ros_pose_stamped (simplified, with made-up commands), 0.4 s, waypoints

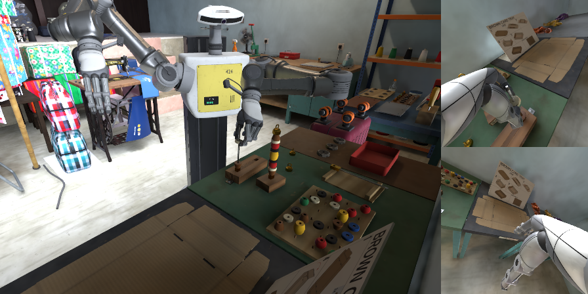R 423 -473 1079, 0 0 -100, 100 0 0, 104, tips 9 -10 133, 25 112 135, 7 113 135, -11 113 131. L 531 -81 938, -1 -32 -95, -100 6 0, 12, tips 16 -31 122, 18 -72 123, 7 -47 75, -11 -44 67. Base. Camera 1236 -409 1305, -84 31 -44, 34 94 1
right_pose: {position: {x: 0.4235, y: -0.4727, z: 1.0791}, orientation: {x: -0.707, y: -0.707, z: 0.000, w: 0.002}}
right_gripper: {position: 0.1037}
right_thumb: {thumb_x: 0.0088, thumb_y: -0.0100, thumb_z: 0.1331}
right_index: {index_x: 0.0249, index_y: 0.1122, index_z: 0.1349}
right_middle: {middle_x: 0.0065, middle_y: 0.1127, middle_z: 0.1353}
right_ring: {ring_x: -0.0114, ring_y: 0.1131, ring_z: 0.1313}
left_pose: {position: {x: 0.5313, y: -0.0812, z: 0.9380}, orientation: {x: 0.678, y: -0.718, z: 0.111, w: 0.115}}
left_gripper: {position: 0.0121}
left_thumb: {thumb_x: 0.0165, thumb_y: -0.0311, thumb_z: 0.1220}
left_index: {index_x: 0.0177, index_y: -0.0717, index_z: 0.1234}
left_middle: {middle_x: 0.0067, middle_y: -0.0471, middle_z: 0.0752}
left_ring: {ring_x: -0.0107, ring_y: -0.0444, ring_z: 0.0669}
base: {forward: 0.0000, left: 0.0000, turn_left: 0.000}

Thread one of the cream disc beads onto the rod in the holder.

right_pose: {position: {x: 0.4235, y: -0.4727, z: 1.0789}, orientation: {x: -0.707, y: -0.707, z: 0.001, w: 0.001}}
left_pose: {position: {x: 0.5310, y: -0.0815, z: 0.8736}, orientation: {x: 0.675, y: -0.713, z: 0.129, w: 0.138}}
left_gripper: {position: 0.0086}
left_thumb: {thumb_x: 0.0155, thumb_y: -0.0335, thumb_z: 0.1211}
left_index: {index_x: 0.0177, index_y: -0.0697, index_z: 0.1226}
left_middle: {middle_x: 0.0067, middle_y: -0.0471, middle_z: 0.0759}
left_ring: {ring_x: -0.0107, ring_y: -0.0439, ring_z: 0.0675}
base: {forward: 0.0000, left: 0.0001, turn_left: 0.000}
